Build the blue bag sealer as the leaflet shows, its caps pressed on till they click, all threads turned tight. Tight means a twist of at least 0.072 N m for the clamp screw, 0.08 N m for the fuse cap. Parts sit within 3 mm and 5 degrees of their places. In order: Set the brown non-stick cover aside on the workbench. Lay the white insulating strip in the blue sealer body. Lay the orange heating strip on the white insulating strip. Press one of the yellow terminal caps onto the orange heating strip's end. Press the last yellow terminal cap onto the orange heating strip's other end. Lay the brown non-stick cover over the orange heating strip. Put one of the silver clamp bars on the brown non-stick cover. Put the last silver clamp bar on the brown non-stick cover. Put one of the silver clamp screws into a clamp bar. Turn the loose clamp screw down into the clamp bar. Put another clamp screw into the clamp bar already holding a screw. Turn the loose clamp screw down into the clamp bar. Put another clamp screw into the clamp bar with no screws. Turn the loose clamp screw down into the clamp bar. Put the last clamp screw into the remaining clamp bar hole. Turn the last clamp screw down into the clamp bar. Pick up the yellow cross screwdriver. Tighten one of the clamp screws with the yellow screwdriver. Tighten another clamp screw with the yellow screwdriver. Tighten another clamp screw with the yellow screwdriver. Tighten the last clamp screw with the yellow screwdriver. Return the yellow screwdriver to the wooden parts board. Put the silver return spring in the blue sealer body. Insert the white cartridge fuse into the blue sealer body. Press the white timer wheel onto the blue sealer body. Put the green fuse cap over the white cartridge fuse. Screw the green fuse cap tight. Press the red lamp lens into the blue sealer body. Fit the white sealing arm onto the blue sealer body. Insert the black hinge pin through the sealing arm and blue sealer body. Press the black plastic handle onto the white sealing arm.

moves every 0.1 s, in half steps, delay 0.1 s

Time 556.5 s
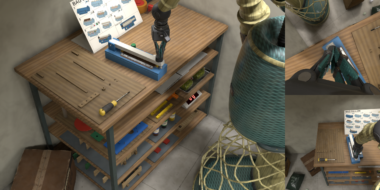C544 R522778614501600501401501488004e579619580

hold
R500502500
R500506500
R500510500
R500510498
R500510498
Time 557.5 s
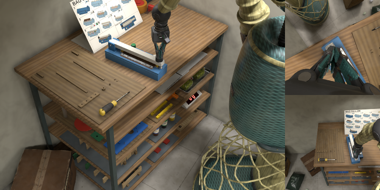C544 R522780614500600501401501488004e576620581

R502538500
R498540501
R498542501
R498544501
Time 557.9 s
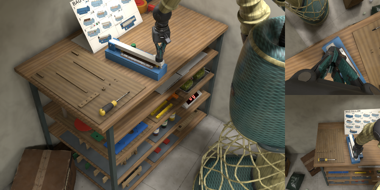C544 R523780614500600501401500488000e576620582

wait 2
R498538500
R498530500
R498516501
R498500501
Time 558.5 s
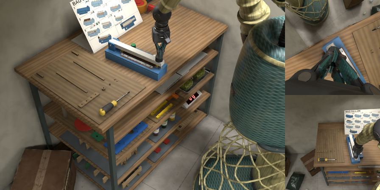C544 R523780614500600501401500488000e576620581

R498492500
R500488500500500500507
R500490498
hold
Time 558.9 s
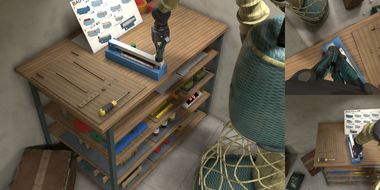C544 R522779614501600501401501488000e578620580

hold
R500500500
hold
R500498498500500500524
